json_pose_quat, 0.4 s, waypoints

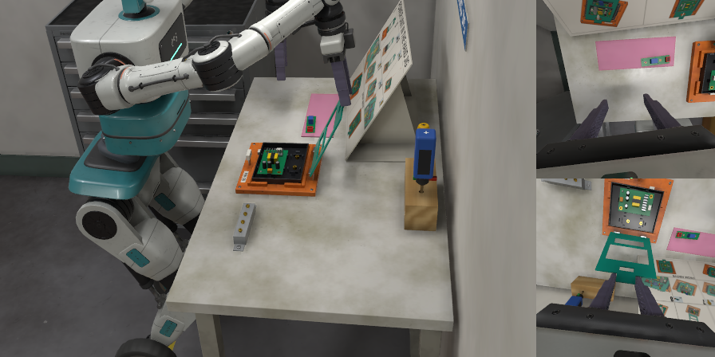R 582 -85 223, 17 1 -98, -1 100 0, 44. L 372 243 128, 0 0 -100, 10 -100 0, 82. Base. Camera 699 -1531 1000, -18 80 -57, 98 17 -7
{"right": {"position": [0.582, -0.085, 0.223], "rotation": [0.087, -0.006, 0.996, 0.002], "gripper": 0.044}, "left": {"position": [0.372, 0.243, 0.128], "rotation": [0.001, 0.999, 0.048, -0.002], "gripper": 0.082}, "base": [0.000, 0.000, 0.000]}

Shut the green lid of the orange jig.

{"right": {"position": [0.546, -0.085, 0.234], "rotation": [0.087, -0.001, 0.996, 0.001], "gripper": 0.042}}
